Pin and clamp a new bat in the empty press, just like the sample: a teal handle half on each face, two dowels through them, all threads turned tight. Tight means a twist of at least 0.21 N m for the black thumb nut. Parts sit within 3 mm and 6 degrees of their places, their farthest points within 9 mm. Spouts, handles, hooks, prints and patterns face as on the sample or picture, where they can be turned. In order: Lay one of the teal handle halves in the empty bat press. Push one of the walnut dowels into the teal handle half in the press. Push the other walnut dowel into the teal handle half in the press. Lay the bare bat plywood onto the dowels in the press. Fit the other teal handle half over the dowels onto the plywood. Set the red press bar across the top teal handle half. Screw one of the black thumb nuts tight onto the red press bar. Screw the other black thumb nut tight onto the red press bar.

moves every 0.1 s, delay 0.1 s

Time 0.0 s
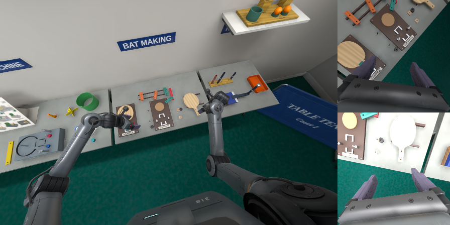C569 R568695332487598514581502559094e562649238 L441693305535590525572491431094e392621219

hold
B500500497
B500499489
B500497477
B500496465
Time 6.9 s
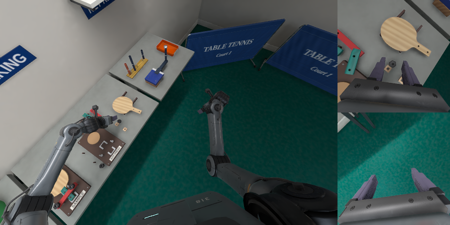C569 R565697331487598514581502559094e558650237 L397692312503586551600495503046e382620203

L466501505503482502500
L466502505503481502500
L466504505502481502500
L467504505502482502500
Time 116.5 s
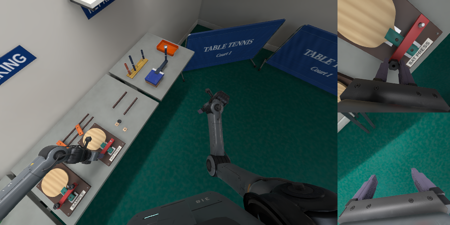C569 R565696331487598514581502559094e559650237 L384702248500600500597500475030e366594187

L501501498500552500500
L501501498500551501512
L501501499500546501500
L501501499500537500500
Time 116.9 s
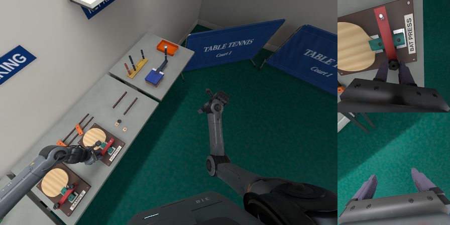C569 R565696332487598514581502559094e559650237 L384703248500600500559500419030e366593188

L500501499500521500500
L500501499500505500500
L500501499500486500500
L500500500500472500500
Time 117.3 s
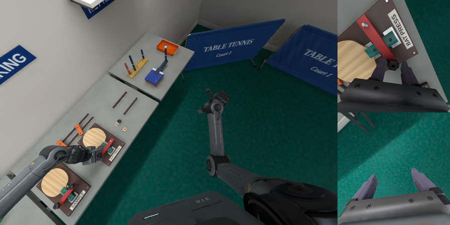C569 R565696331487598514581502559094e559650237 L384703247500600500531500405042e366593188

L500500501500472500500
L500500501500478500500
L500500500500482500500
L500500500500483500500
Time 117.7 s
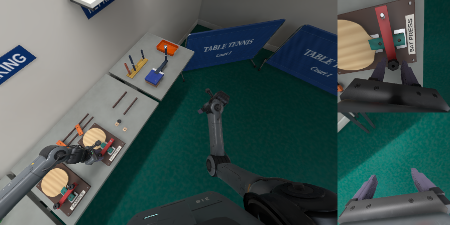C569 R565696331487598514581502559094e559650237 L384703248500600500562500421042e366593188

L500500500500483500500
L500500500500481500500
L500500500500468500500
L500500500500455500500
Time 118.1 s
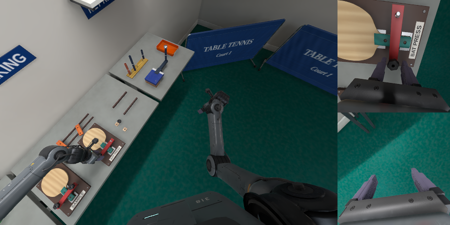C569 R565696331487598514581502559094e559650237 L384703248500600500585500447042e366594188

L500500500500450500500
L500500500500448500500
L500500500500448500500
L500500500500448500500
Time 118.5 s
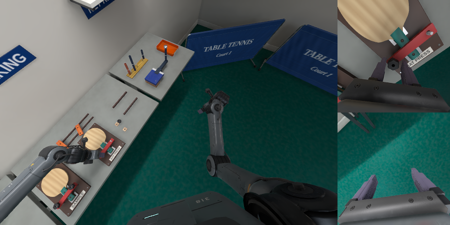C569 R565696331487598514581502559094e559650237 L384703248500600500598500520042e366595187

L500500500499448500500
L500500500499448500500
L500500500500448500500
L500500500500448501500
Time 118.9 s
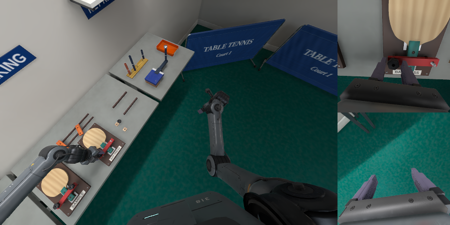C569 R565696331487598514581502559094e559650237 L384703248501600500554500584042e367596186

L500500500500448501500e500500500
L501500500500450500500
L500499500500462500500
L500500499500476500500
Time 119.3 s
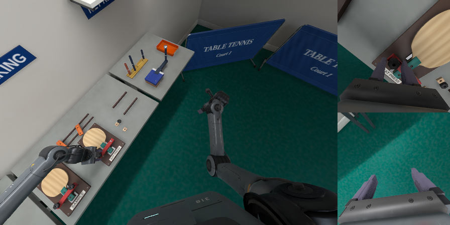C569 R565696331487598514581502559094e559650237 L384703248500600500482500598042e367597186

L500500500500482500500
L500500501500483500500
L500500500500483500500
L500500500500481500500
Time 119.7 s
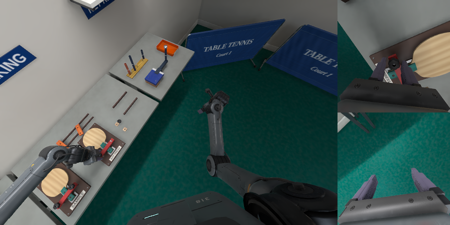C569 R565696331487598514581502559094e559650237 L384703248500600500454500589042e367598185

L500500500500469500500
L500500500500455500500
L500500500500449500500
L500500500500448500500
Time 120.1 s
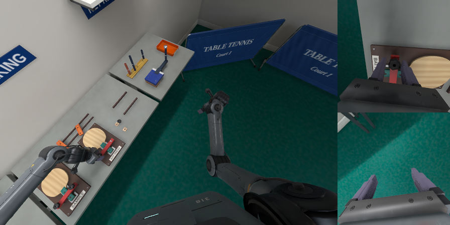C569 R565696331487598514581502559094e559650237 L384703248500600500415500552042e368599185

L500500500500448500500
L500501500500448500500
L500500500500448500500
L500500500500448500500
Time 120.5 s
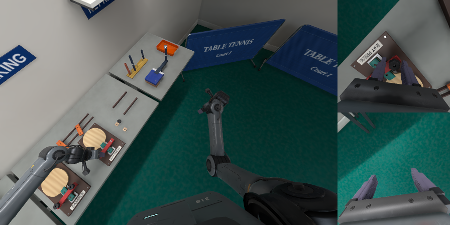C569 R565696331487598514581502559094e559650237 L384703248500600500403500476042e369601183

L500500500500448500500
L500500500500449500460
L500500500500455500460
L500500500500463500460
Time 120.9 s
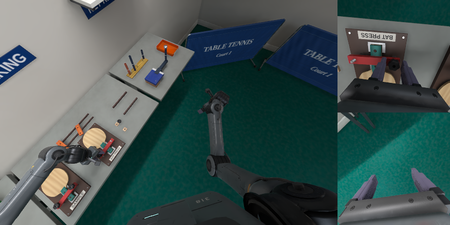C569 R565696331487598514581502559094e559650237 L384703248500600500447500415042e370603182

L500500500500478500500
hold
L500500500500499500469
hold
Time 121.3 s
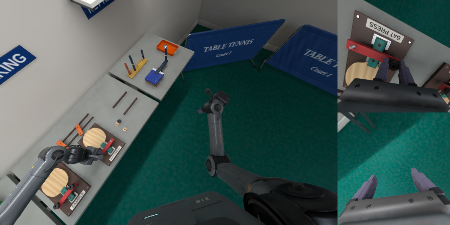C569 R565696331487598514581502559094e559650237 L384703248500600500472500404030e370604182

hold
hold
L500500500500516500500
L500500500500532500500
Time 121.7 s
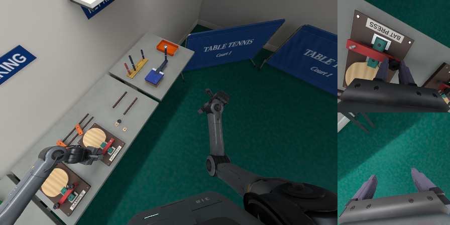C569 R565696331487598514581502559094e559650237 L384703248500600500469500405030e370604182

L500500500500543500500
L500500501500549500500
L500500501500551500500
L500500501500552500500
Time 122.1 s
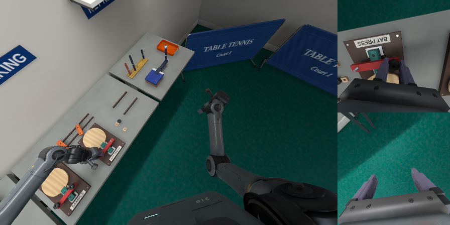C569 R565696331487598514581502559094e559650237 L384703247500600500417500445030e370602183

L501500501500552500500
L501500501500552500500
L501500501500553500500
L502500501500552500500
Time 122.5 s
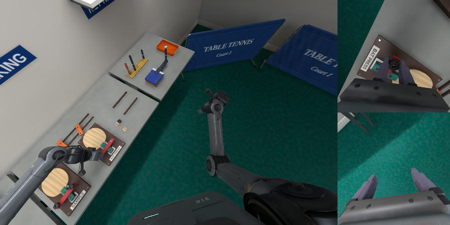C569 R565696331487598514581502559094e559650237 L384703247500600500402500521030e369600183

L502500501500552500500
L503500501500550500500
L503500501500538500500
L503500501500525500500
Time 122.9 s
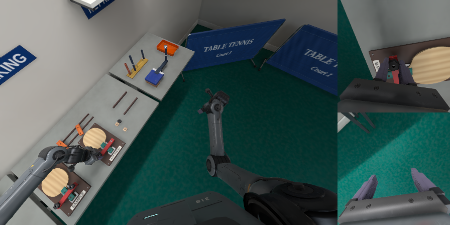C569 R565696331487598514581502559094e559650237 L383703247500600500443500582030e368599184

L503500501500518500500
L503500500500517499500
L503500500500517499500e499497503
L503500500500517500500
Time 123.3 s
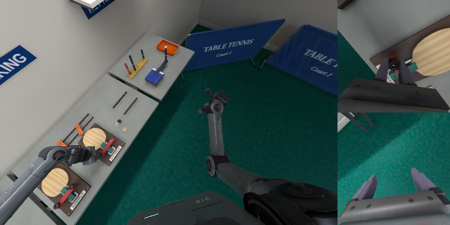C569 R565696331487598514581502559094e559650237 L383703248500600500469500595030e368598185

L504500500500517499500
L504500500500518499500
L504500500500518499500
L504500500500517499500
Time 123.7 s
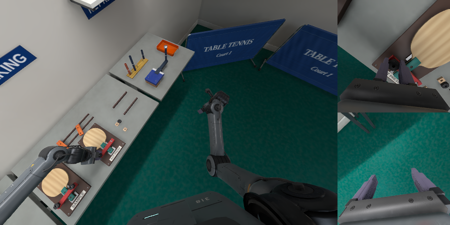C569 R565696331487598514581502559094e559650237 L383703248500600500495500600030e367597185

L504500500500517499500
L504500499500520499500
L504500499499532500500
L504500499499542500500
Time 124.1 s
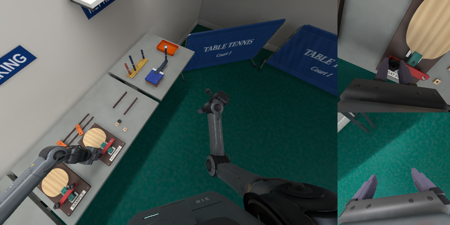C569 R565696332487598514581502559094e559650237 L383703248500600500526500597030e367597186

L503500499499536499500
L503500499499525499500
L503500498499519499500
L503500498499517499500
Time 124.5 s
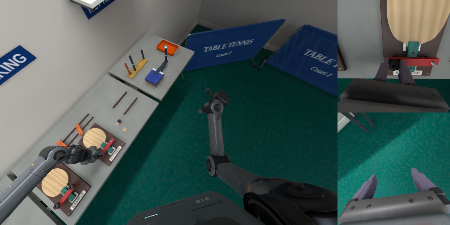C569 R565696331487598514581502559094e559650237 L383703248500600501565500576030e367596186

L503500498499517500500
L503500498499517500500
L503500498499517500500
L503500498499518500500
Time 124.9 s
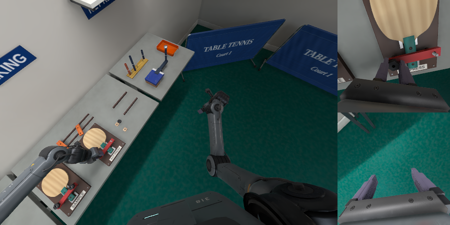C569 R565696332487598514581502559094e559650237 L383703248500600501584500554030e367596186

L503500498499518500500
L502500498499517500500
L502500498499517500500
L502500498499520500500
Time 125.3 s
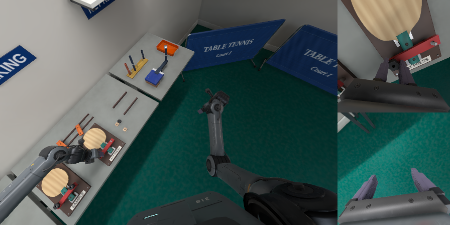C569 R565696332487598514581502559094e559650237 L384703248500600501596500529030e367595187

L502500498499532500500
L502500498499545500500
L502500498499551500500
L501500498499549500500
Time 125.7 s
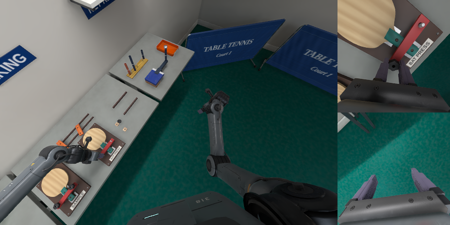C569 R565696332487598514581502559094e559650237 L384703248500600501597500475030e366595187

L501500498499537501500
L501500498499525501500
L501500498500519500500
L500500498500517500500
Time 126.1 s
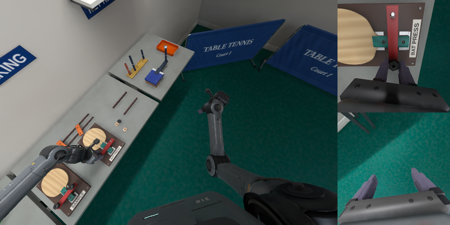C569 R565696332487598514581502559094e559650237 L384703248500600500572500431030e366594188

L500500498500517500500
L500500498500518500512
L500500499500525500500
L500501499500530500500
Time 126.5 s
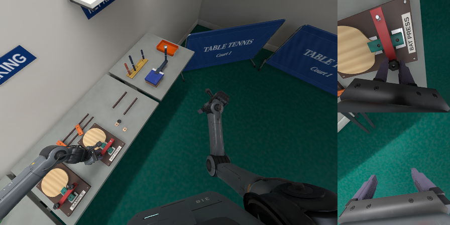C569 R565696332487598514581502559094e559650237 L384703248500600500550500413030e366594188

L500500499500520500500
hold
L500500500500496500500
L500500500500490500500
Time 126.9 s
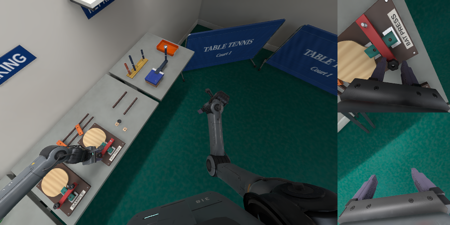C569 R565696331487598514581502559094e559650237 L384703247500600500529500404042e366593188

L500500500500488500500
L500500500500488500500
L500500500500488500500
L500500500500485500500
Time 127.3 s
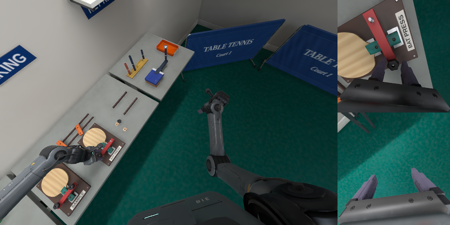C569 R565696331487598514581502559094e559650237 L384703247500600500545500411042e366593188

L500500500500471500500
L500500500500456500500
L500500500500449500500
L500500500500448500500
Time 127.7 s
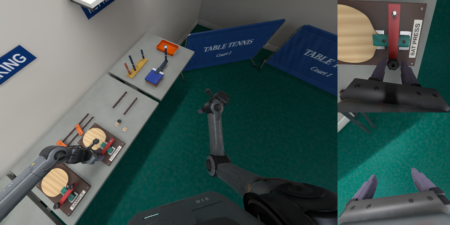C569 R565696331487598514581502559094e559650237 L384703248500600500583500445042e366594187

L500500500500448500500e500500501
L500500500500448500500
L500500500500448500500
L500500500499448500500
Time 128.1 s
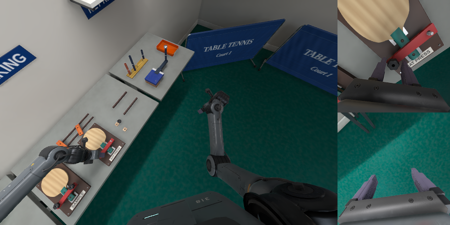C569 R565696331487598514581502559094e559650237 L384703247500600500598500521042e366594187

L501500500499448500500
L500500501500448500500
L500500500500448500500
L500500500500448501500
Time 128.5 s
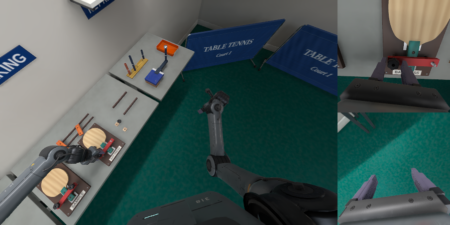C569 R565696331487598514581502559094e559650237 L384703248501600500554500584042e367596186

L500500500500448501500
L500500500500448500500
L500500500500448500500
L500500500500448500500
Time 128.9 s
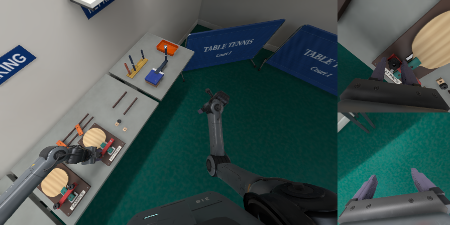C569 R565696331487598514581502559094e559650237 L384703248500600500478500597042e367597185

L500500500500448500500
L500500500500448500500
L500500500500448500500
L500500500500448500500
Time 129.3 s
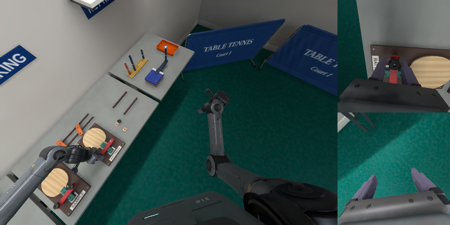C569 R565696331487598514581502559094e559650237 L384703248500600500415500552042e368599184

L500500500500448500500
L500500500500448500500
L500500500500447500500e501502499
L500500500500448500500
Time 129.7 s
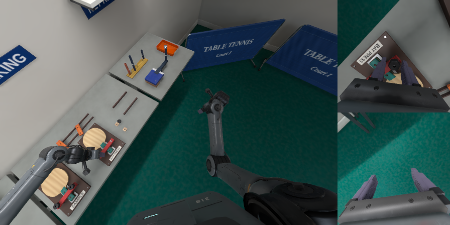C569 R565696331487598514581502559094e559650237 L384703248500600500403500476042e369601183

L499500500500448500500
L500501500500449500460
L500500500500455500460
L500500500500463500460
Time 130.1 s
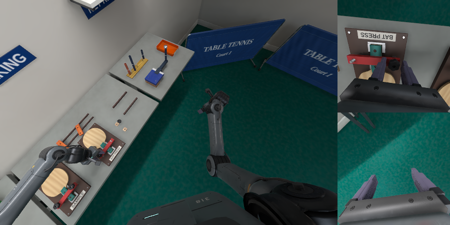C569 R565696331487598514581502559094e559650237 L384703248500600500448500415042e370603183

L500500500500478500500
hold
L500500500500499500469
hold
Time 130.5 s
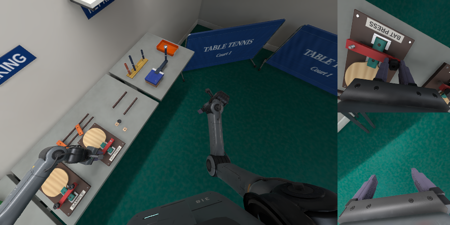C569 R565696331487598514581502559094e559650237 L384703248500600500473500404029e370604182

hold
hold
L500500500500516500500
L500500500500533500500
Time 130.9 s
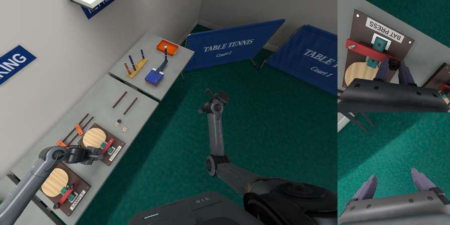C569 R565696331487598514581502559094e559650237 L384703248500600500470500405029e370604182

L501500500500543500500
L501500500500548500500
L501500500500551500500
L501500500500552500500
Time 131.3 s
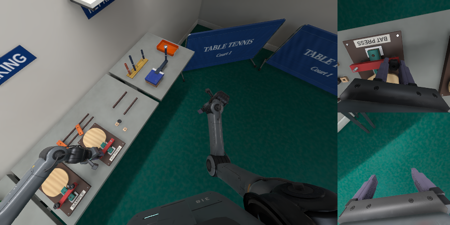C569 R565696331487598514581502559094e559650237 L384703247500600500417500445029e370602183

L501500501500552500500
L501500501500552499500
L502500501500552499500
L502500501500552500500
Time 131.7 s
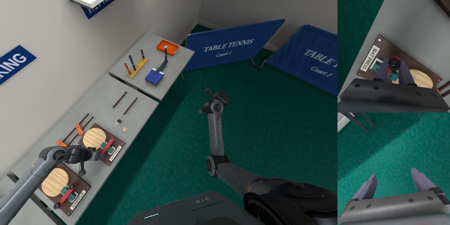C569 R565696331487598514581502559094e559650237 L384703247500600500402500520029e369600184

L502500501500553500500
L502500501500553500500
L502500500500552500500
L503500500500552500500
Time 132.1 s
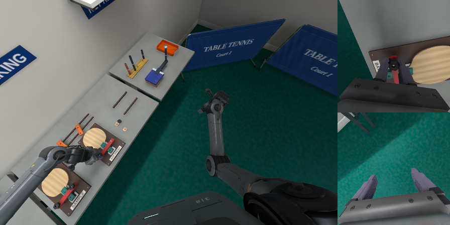C569 R565696331487598514581502559094e559650237 L383703248500600500447500585029e368599185

L503500500500552500500
L503500500500552500500
L503500500500552500500
L503500499499552499500
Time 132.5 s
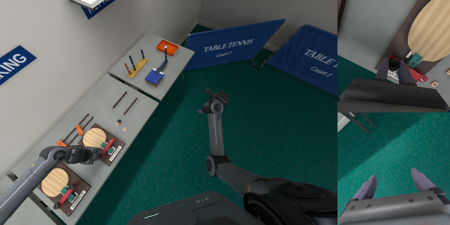C569 R565696331487598514581502559094e559650237 L383703248500600500513500599029e367597185

L503500499499553499500
L502500499500551500500
L501500500500538500500
L500500500500484500500
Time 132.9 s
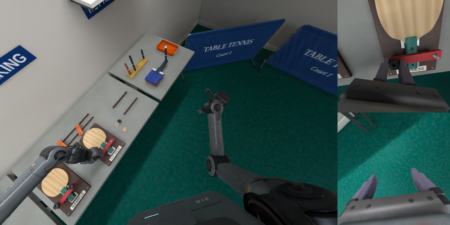C569 R565696331487598514581502559094e559650237 L384703247500600500582500557029e367596186

hold
hold
hold
hold
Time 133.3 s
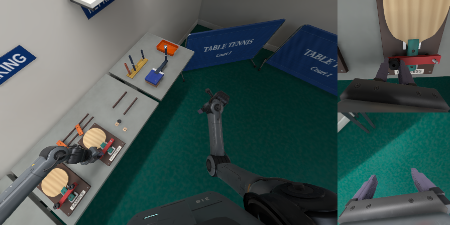C569 R565696331487598514581502559094e559650237 L384703247500600500569500572029e367596186

L500500501500507500500
L501499501500516500500
L501499501500522500500
L501499501500521500500
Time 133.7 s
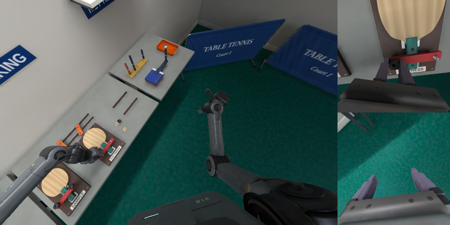C569 R565696331487598514581502559094e559650237 L384703248500600500579500562029e367596186

L501499501500514500500
hold
hold
L501499501500503500513
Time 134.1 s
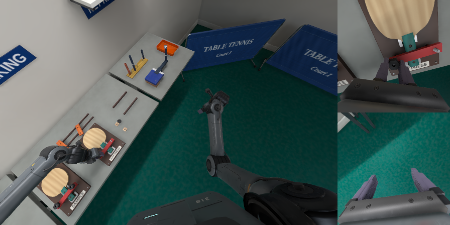C569 R565696331487598514581502559094e559650237 L384703247500600500587500550029e367596186

hold
hold
hold
L499500500500501500500
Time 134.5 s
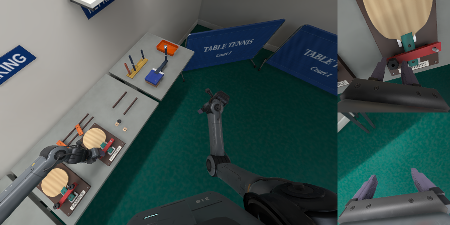C569 R565696331487598514581502559094e559650237 L384703248500600500587500549042e367596187

L499500500
hold
hold
L500498500
